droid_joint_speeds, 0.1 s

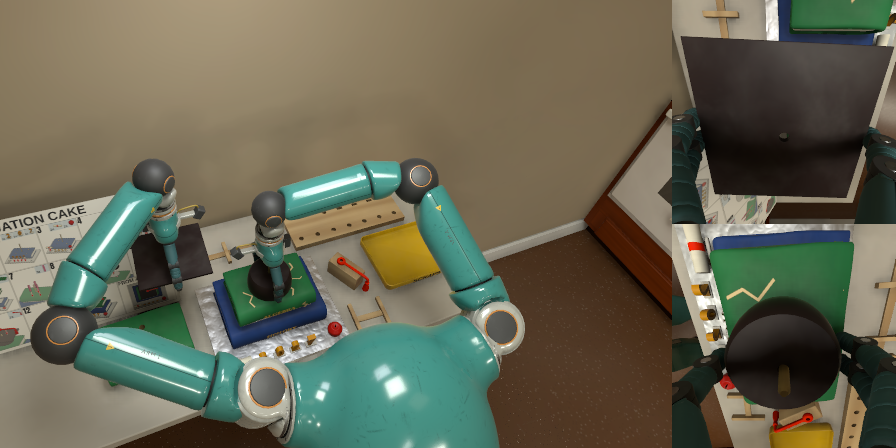R joints 147 24 -91 86 120 -79 84, 400 134 153, 1 -1 -100, 100 8 1, 98, tips 0 -60 146, 12 55 146, -12 55 147. L joints 132 94 -81 105 -68 103 -136, 461 336 222, 0 0 -100, -100 -4 0, 126, tips 0 80 142, 12 -80 143, -12 -80 143. Torso joints 368. Base. Camera -243 307 1133, 58 -29 -76, -33 -94 11

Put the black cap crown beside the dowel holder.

[0.00, 0.00, 0.00, 0.00, 0.00, 0.00, 0.00, 0.37, 0.000, 0.010, -0.004, 0.000, -0.015, -0.003, 0.000, -0.009, -0.003, 0.00, 0.00, 0.00, 0.00, 0.00, 0.00, 0.00, 0.00, 0.000, 0.000, 0.000, 0.000, 0.000, 0.000, 0.000, -0.010, -0.005, 0.000, 0.000, 0.000, 0.00]
